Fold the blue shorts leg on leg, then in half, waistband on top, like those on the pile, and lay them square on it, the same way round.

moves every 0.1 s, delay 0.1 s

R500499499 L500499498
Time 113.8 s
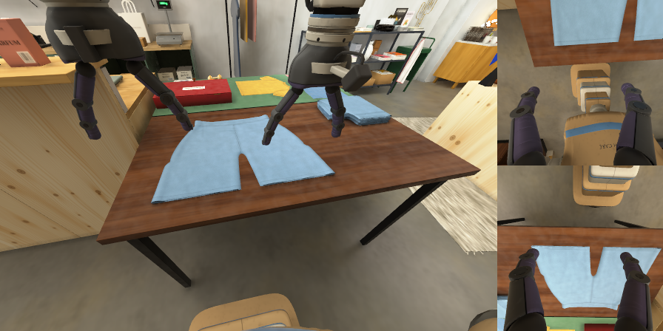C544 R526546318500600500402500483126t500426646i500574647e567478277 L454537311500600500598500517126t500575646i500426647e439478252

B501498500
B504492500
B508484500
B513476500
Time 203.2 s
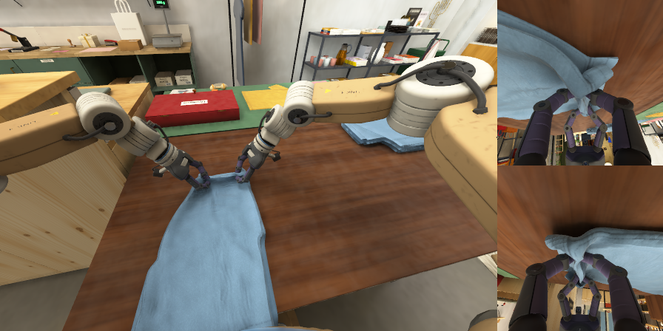C544 R490603343449586501517512402003t500487644i500506642e571525311 L466603337547586519482488598000t500511643i500494642e399538281

R501488495510500502500t500527484 L501488494510500502500
R502489494511500502500 L501489494511500502500
R501488493512499502500 L501489494512500502500
R501489494512499502500 L501490493512500502500
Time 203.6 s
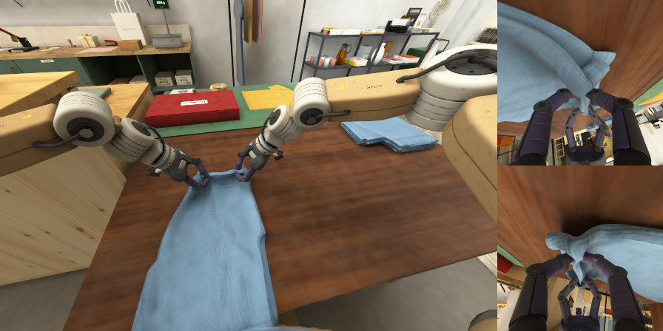C544 R491599342447584514517527405003t500487644i500506642e577522310 L466598336545583532483473595000t500511643i500494642e394537279

R501491494511500502500 L501491493511500502500
R501492494511500502500 L501492494511500502500
R502492494511500502500 L501492494511500502500t500474485
R502494494510500502500 L501494494510500502500
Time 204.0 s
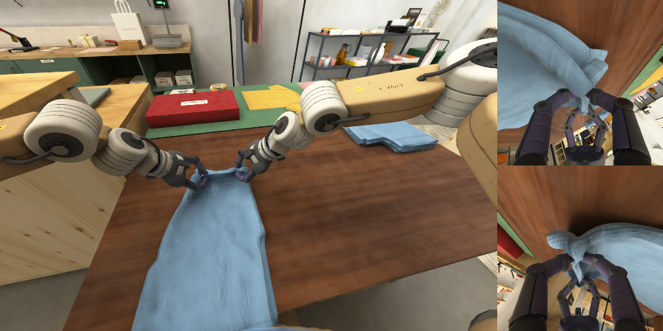C544 R491594340445578528516544411003t500487644i500506642e581520308 L467594334542578547484456588000t500511643i500495642e389538276

R501495493510500502500 L501496494509500502500
R501497494509500502500 L501497494509500502500
R501498495508500502500 L501497495508500501500
R501498496507500501500e500500500 L501498495507500501500i500533477
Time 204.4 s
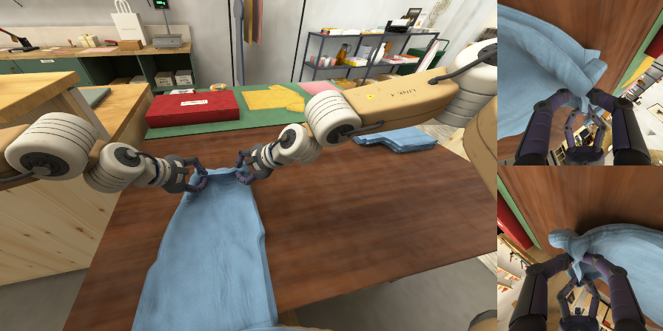C544 R491593338443572540515557419003t500487644i500506642e583520308 L467592332540571558485443581000t500511644i500495642e387539275

R501498496506500501500 L501498495506500501500
hold
hold
hold
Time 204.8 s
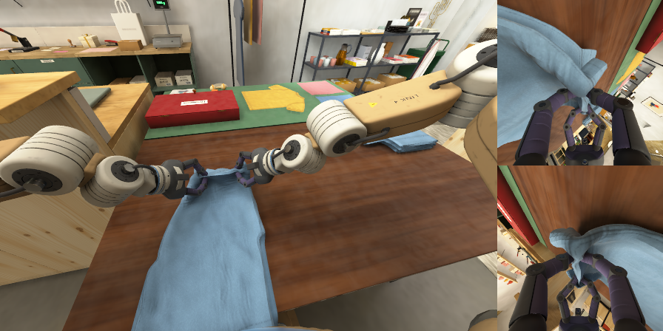C544 R492592337442567545514563424003t500487644i500506642e583520308 L467592331540567563486436576000t500511644i500495642e387540274

hold
hold
L500499500
R500498500
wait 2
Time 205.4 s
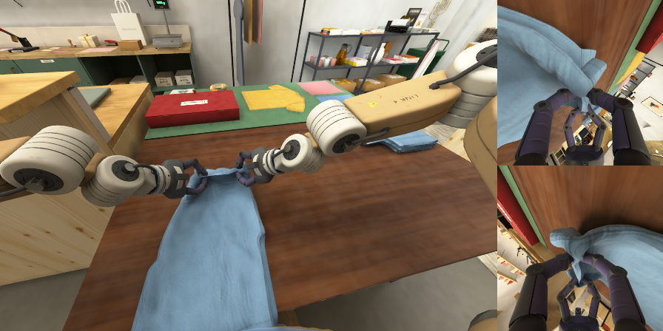C544 R492592337442567545514563424003t500487644i500506642e583520308 L467592331540567563486437576000t500511644i500495642e387540274

hold
R500499498501500500500 L501502503496500500500
L500505507492500500500
L500506509490500499500
L501507509490500499500
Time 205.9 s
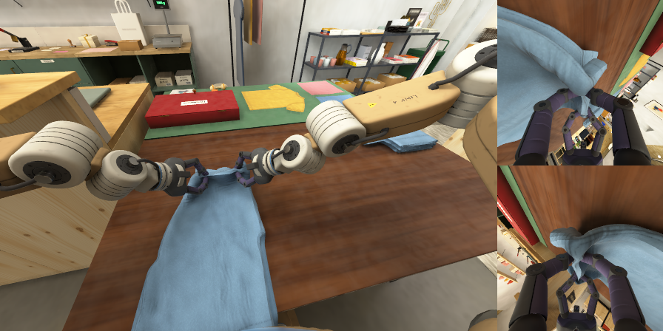C544 R491592337442567546514564424003t500487644i500506642e583520308 L467594333540570559486441580000t500511644i500495642e388540275

L500507508490500499500
L500506508491500499500
L500503506492500499500
L500501504493500500500t500476487i500531480
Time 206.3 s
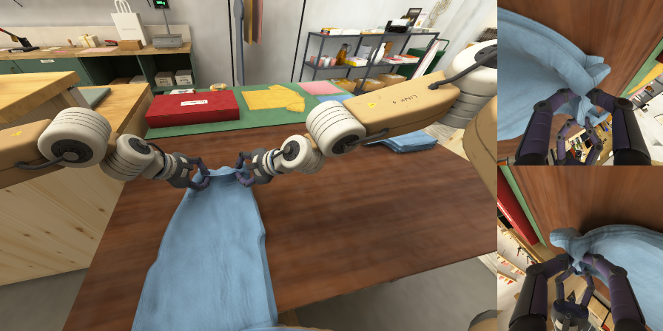C544 R491592337442567546514564424003t500487644i500506642e583520308 L467597337541578548485454588000t500511644i500494642e391540278

R501498499 L499500503494499500500t500481490i500525486
L499500503494499500500t500483492i500522488
L499500503494500500500t500488495i500515493
L499500503495500500500t500499499i500499500
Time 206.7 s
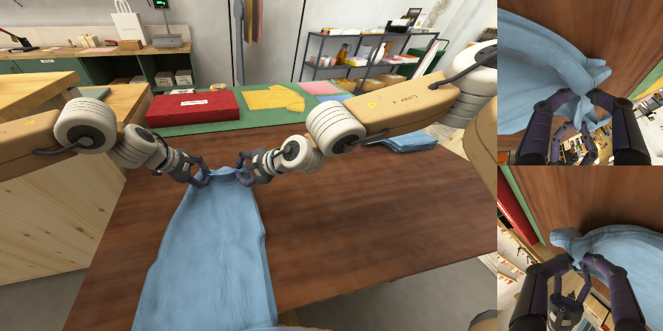C544 R491592337442567546514564424003t500487644i500506642e583520308 L467598339541582540484464592000t500511644i500494643e395538279

L500500502495500500500t500507502i500488504
L500500502494500500500t500510502i500485504
L500500503494499499500t500511502i500483503
L500499503495499499500i500491501
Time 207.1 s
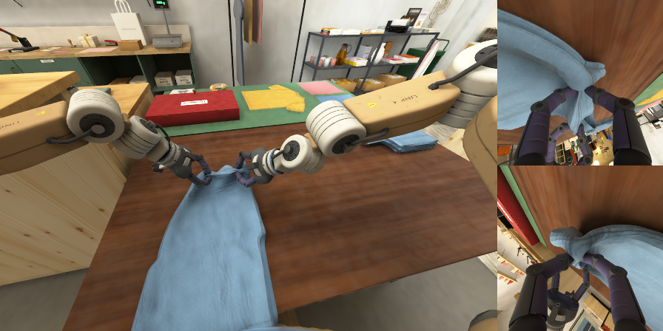C544 R492592337442567546514564424003t500487644i500506642e583520308 L467599340541585532484472595015t500517646i500485646e398537281

L499499503494500500500t500504500i500495500
L500500502494500500500t500505500i500496500
L500500502495500500500
L500499502495500500500t500505500i500495500
